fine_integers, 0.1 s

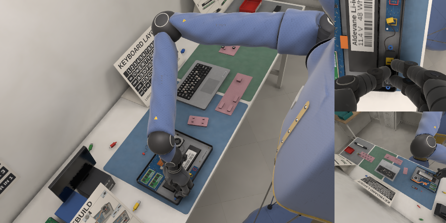R 517 103 53, -1 0 -100, -98 21 1, 0, tips 0 -10 176, 15 10 178, -15 10 178. Base. Camera 207 581 1239, 33 -55 -77, -92 -35 -14
51747,10313,5293,19752,-24401,-90,0,0,-1044,17613,1517,1021,17812,-1517,1039,17780,0,0,0

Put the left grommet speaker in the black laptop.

51708,10405,5296,19754,-24404,-96,0,0,-73,17179,1517,150,17467,-1517,363,17494,2,-5,2
